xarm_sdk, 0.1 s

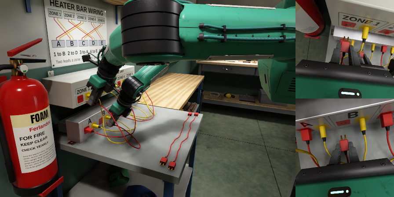R 719 125 50, 51 -1 -86, -1 -100 0, 20. L 740 220 181, 50 -1 -86, -1 -100 1, 20. Base. Camera 272 812 424, 35 -89 -30, -93 -38 3
right.set_servo_cartesian([718.7, 124.8, 50.5, 179.7, -30.5, -0.3])
right.set_gripper_position(153)
left.set_servo_cartesian([739.9, 219.8, 181.2, 179.5, -30.2, -0.3])
left.set_gripper_position(153)
base.move(0.0, 0.0, 0.0)

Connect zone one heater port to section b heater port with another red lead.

right.set_servo_cartesian([722.0, 123.3, 51.4, 179.9, -30.3, -0.4])
right.set_gripper_position(0)
left.set_servo_cartesian([743.0, 219.9, 183.2, 179.5, -30.2, -0.3])
left.set_gripper_position(0)
base.move(-0.2, 0.0, 0.0)
